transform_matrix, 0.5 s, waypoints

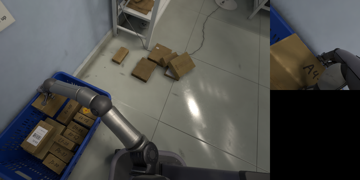R 646 -427 304, 2 4 -100, 95 -31 1, 69, tips 12 2 104, 17 86 105, 3 80 106, -10 80 102. Base. Camera 173 -128 1104, -4 -45 -89, -99 -9 10
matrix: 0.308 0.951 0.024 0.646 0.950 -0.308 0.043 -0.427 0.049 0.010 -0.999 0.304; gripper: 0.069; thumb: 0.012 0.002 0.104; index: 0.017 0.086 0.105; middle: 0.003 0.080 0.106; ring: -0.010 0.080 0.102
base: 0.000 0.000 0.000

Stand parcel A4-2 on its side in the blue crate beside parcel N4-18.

matrix: 0.308 0.951 0.026 0.646 0.950 -0.308 0.042 -0.427 0.048 0.012 -0.999 0.207; gripper: 0.053; thumb: 0.014 0.038 0.098; index: 0.017 0.077 0.107; middle: 0.004 0.069 0.105; ring: -0.010 0.076 0.102
